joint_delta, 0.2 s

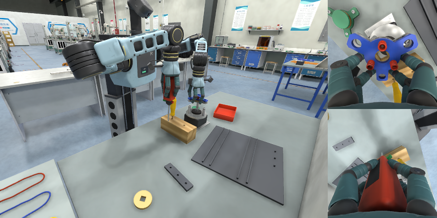R joints 108 65 -86 125 -71 102 112, 369 -224 256, 0 1 -100, -65 76 1, 16, tips 19 -15 129, 19 17 130, -19 19 131, -19 -17 130. L joints 109 16 -108 98 -72 75 25, 427 1 152, -1 -1 -100, 63 -77 0, 55, tips 18 35 131, 19 -36 131, -19 -17 131, -19 17 131. Torso joints 670. Base. Camera 612 -778 476, -39 81 -44, 90 44 2

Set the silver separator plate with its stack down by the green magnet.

R501499501500501501501485t499527484i500459471m501457470r501542470 L524625482615482502490485t500485497i500524495m500522490r500478490 B500500500
